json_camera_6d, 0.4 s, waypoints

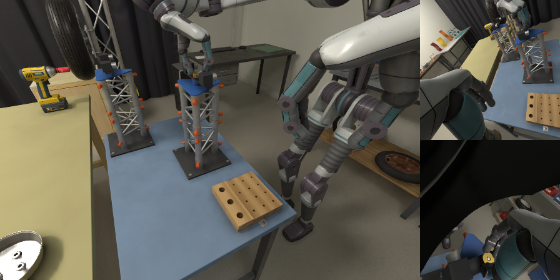R -44 -231 638, 5 81 59, 95 15 -29, 18, tips 21 37 153, 34 75 155, 9 76 155. L 166 -13 267, 1 80 60, 91 24 -33, 48, tips 21 -24 153, 34 -92 155, 10 -93 155. Base. Camera 1283, -1 -80 -60
{"right": {"position": [-0.044, -0.231, 0.638], "rotation": [0.319, -0.571, 0.756, 0.946, 0.147, -0.288], "gripper": 0.018, "thumb": [0.021, 0.037, 0.153], "index": [0.034, 0.075, 0.155], "middle": [0.009, 0.076, 0.155]}, "left": {"position": [0.166, -0.013, 0.267], "rotation": [0.413, -0.549, 0.726, 0.911, 0.242, -0.335], "gripper": 0.048, "thumb": [0.021, -0.024, 0.153], "index": [0.034, -0.092, 0.155], "middle": [0.010, -0.093, 0.155]}, "base": [0.000, 0.000, 0.000]}

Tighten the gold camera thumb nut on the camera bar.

{"right": {"position": [-0.043, -0.231, 0.639], "rotation": [0.892, -0.278, 0.358, 0.452, 0.489, -0.746], "gripper": 0.002, "thumb": [0.022, 0.050, 0.150], "index": [0.033, 0.070, 0.153], "middle": [0.008, 0.070, 0.152]}, "left": {"position": [0.167, -0.014, 0.267], "rotation": [0.413, -0.548, 0.727, 0.911, 0.242, -0.335], "gripper": 0.049, "thumb": [0.021, -0.024, 0.153], "index": [0.034, -0.092, 0.155], "middle": [0.010, -0.093, 0.155]}, "base": [0.000, 0.000, 0.000]}
